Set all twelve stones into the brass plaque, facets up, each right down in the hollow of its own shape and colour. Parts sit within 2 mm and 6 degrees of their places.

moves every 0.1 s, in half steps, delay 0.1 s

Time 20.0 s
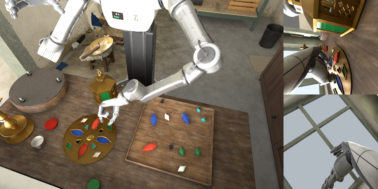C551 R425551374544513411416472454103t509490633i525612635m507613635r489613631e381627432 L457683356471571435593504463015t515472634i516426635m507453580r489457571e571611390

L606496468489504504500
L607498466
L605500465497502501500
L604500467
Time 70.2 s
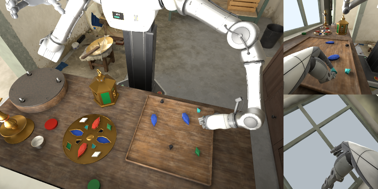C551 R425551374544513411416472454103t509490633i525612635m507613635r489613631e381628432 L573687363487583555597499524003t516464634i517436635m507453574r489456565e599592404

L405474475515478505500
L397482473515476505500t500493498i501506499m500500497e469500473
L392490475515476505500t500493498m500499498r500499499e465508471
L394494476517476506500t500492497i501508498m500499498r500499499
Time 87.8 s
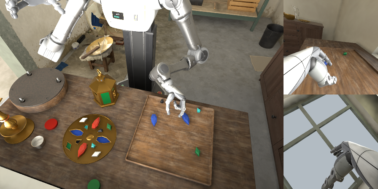C551 R425551374544513411416472454103t509490633i525612635m507613635r489613631e381628432 L544686371489571430401498514024t514478634i517421636m507453580r489456571e579670473

L552514513511472496500e437528522
L529510508508482497500
hold
hold
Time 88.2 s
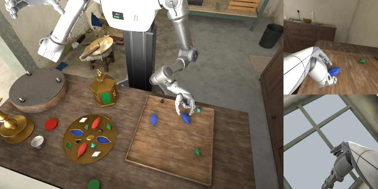C551 R425551374544513411416472454103t509490633i525612635m507613635r489613631e381628432 L554688373501575434400498496024t514478634i517421636m507453580r489456571e571674476

hold
L504504493
L506512483
L505516485
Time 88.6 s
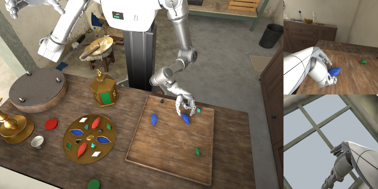C551 R425551374544513411416472454103t509490633i525612635m507613635r489613631e381628432 L555690371502575434400499495024t514478634i517421636m507453580r489456571e571674475

L503516490t500498500i499503500
L501510498t501495500i500506500
L500506500500500500500i500506500
Lt501496500i500506499
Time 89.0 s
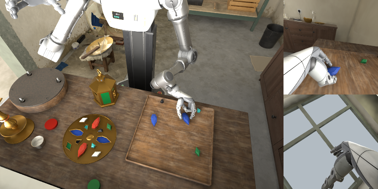C551 R425551374544513411416472454103t509490633i525612635m507613635r489613631e381628432 L555693369502575434400499495018t515474634i517425636m507453580r489456571e571674474

L499500502t501496500i500505499
Li500504500
Lt500498500i500503500
Lt500492498i501509498m500500498r500500498
Lt501487497i502514496m500500496r500500497
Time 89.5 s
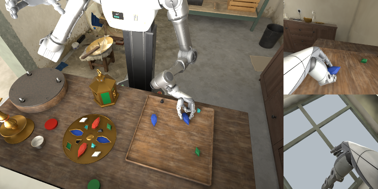C551 R425551374544513411416472454103t509490633i525612635m507613635r489613631e381628432 L555693369502575434400499495016t515472634i516428636m507453580r489456571e570674474

L499496502t501488497i502512496r500500497
L499488502t500493498i501507498m500500497r500500497
L497476501500502500500t500495499i500505499m500500497r500500497
L487464500498508499500t500495499m500500497r500500497e507498486
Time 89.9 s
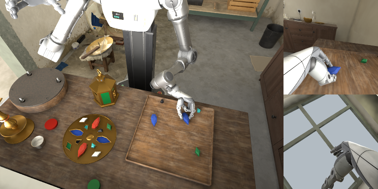C551 R425551374544513411416472454103t509490633i525612635m507613635r489613631e381628432 L555692369502576435400499496014t515472634i517429635m507453576r489456567e570674474

L470456496496514500500t500495499m500500497r500499497e508496484
L447456489490526502500t500493498i501507498m500500497r500499497e510494485
L425458485486536502500t500491498i501509498m500500497r500499497e513492488
L408466483483544503500t501490498i502510497m500500497e517492488
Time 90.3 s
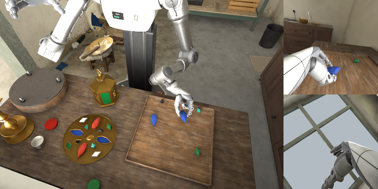C551 R425551374544513411416472454103t509490633i525612635m507613635r489613631e381628432 L547683367492573432400498509015t515472634i516429635m507453572r489455563e573673472

L400472481482550504500t501488497i502511497m500500497r500499498e520490488
L395480481483552507500t501487497i502513496m500499497e521490486
L395486483484552510500t501486496r500499499e523488480
L393490482487552509500t501485496i502514496m500499499e521486472
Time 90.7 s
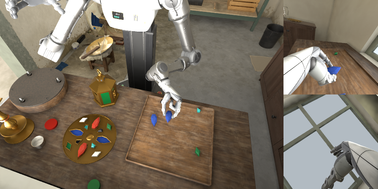C551 R425551374544513411416472454103t509490633i525612635m507613635r489613631e381628432 L525678363467564431409498542014t515471634i517430635m507452568r489454561e576671468

L393494482489552508500t501485496e518486464
L393494482495552506500t501485497e514484451
L393494482498552504500t501485497e509484437
L393494482499550502500t501485497e504480426
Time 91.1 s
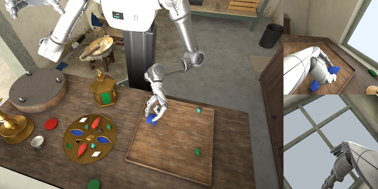C551 R425551374544513411416472454103t509490633i525612635m507613635r489613631e381628432 L502677359441558444430498571014t515471634i517430635m507452568r489454561e578668459

L392498484499550502500t501485496e498478420
L390498483499550502500t501485496e491476415
L390500483502550501500t501485496e485472410
L390500483500548500500t501486496e478468406
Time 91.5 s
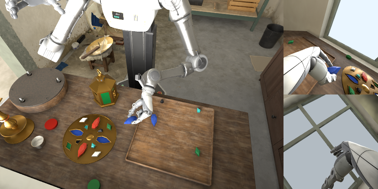C551 R425551374544513411416472454103t509490633i525612635m507613635r489613631e381628431 L479677356425557467458498591014t515471634i517429635m507452568r489454561e577664442

L387500484500548500500t501486496i501515496e471464402
L387504484501548498500t501486496e462458398
L388506482500548496500t501486496e454448392
L386508483500546491500t501486497e443438386
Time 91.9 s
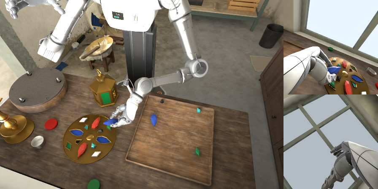C551 R425551374544513411416472454103t509490633i525612635m507613635r489613631e381628431 L455678354419558494491498600014t515471634i516429635m507452568r489454561e569656422

L384512482500546487500t501486497
L384518482497546483500t501486497
L386522483496544482500t501485496
L392524484494540481500t501485496
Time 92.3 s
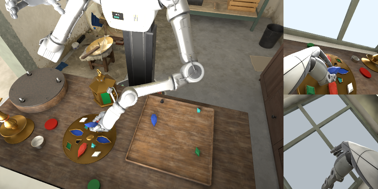C551 R425551374544513411416472454103t509490633i525612635m507613635r489613631e381627431 L432683351427566519523498597014t515471634i516430635m507452568r489454561e552642401

L404524485493536483500t501485496e388408425
L432520488494526486500t501485496
L460512491493516487500t501485496
L482506495t501485496
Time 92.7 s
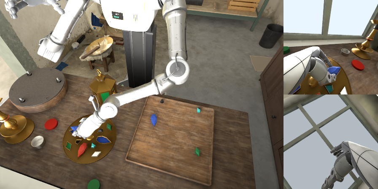C551 R424551374544513411416473454103t509490633i525612635m507613635r489613631e381627432 L415688349440574531544498590014t515471634i516429635m507452568r489454561e534628390

Lt501486496
Lt500488497i502513496r500499499
Lt500493498i502508498
L501500503t499494499i501506499r499500500
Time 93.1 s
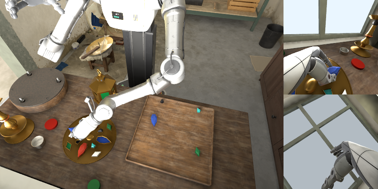C551 R425551374544513411416472454103t509490633i525612635m507613635r489613631e381627432 L413689348442576531546498589014t515471634i516429635m507452568r489453560e533627389

L500506504498496499500t500494499m500500501r500501501
L501512507498490499500t500494499
L501514507t500494499i501507498r500500501
L502514505t500494499m500500501
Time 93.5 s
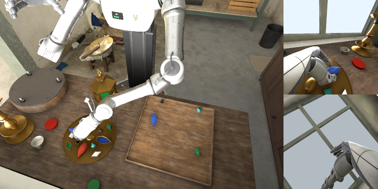C551 R424551374544513411416472454103t509490633i525612635m507613635r489613631e381627432 L413691348441576528542499591015t515472634i516429636m507452568r489454561e533632392

L502510501t500494498r500500501
L502508501t500493498
L501504503t500493499
L501502503t500494499
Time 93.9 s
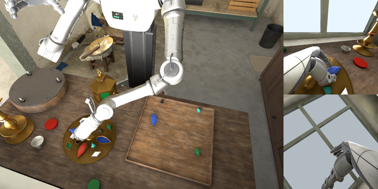C551 R424551374544513411416472454103t509490633i525612635m507613635r489613631e381627432 L413693348441576528542499591015t515472634i517429635m507452569r489454562e532633393

Lt500494499
Lt500493499
Lt500495499i501505499
L501498503t500498500i500502500
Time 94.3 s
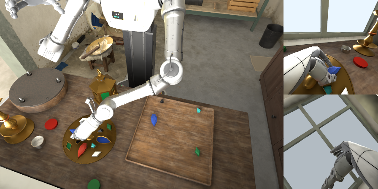C551 R425551374544513411416472454103t509490633i525612635m507613635r489613631e381628432 L413693348441576528542499591015t515472634i517429635m507452569r489454562e532633393

Lt500501500i500499500
L501496503
Lt500501500i500499500
Lt500501500i500499500
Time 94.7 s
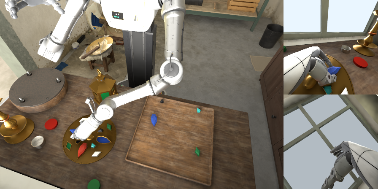C551 R424551374544513411416472454103t509490633i525612635m507613635r489613631e381628432 L413693349441576528542499591017t515473634i517428635m507452569r489454562e532633393

Lt500503500i500497500
hold
Lt500501500i500497500m500501503r500501503
Lm500501506r500501505
